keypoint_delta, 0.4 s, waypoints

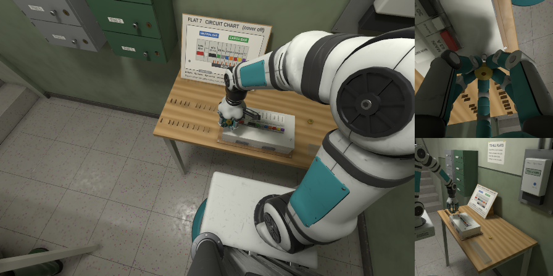R 93 640 394, -1 100 0, -100 -1 -4, 19, tips 0 -17 146, 17 -6 146, 10 14 146, -11 14 146, -17 -6 146. Base. Camera 760, 0 90 44, 100 0 0

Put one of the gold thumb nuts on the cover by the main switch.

R502506497485501500514501500t500514492i481505489m487485489r512486489l520503488 B500500500
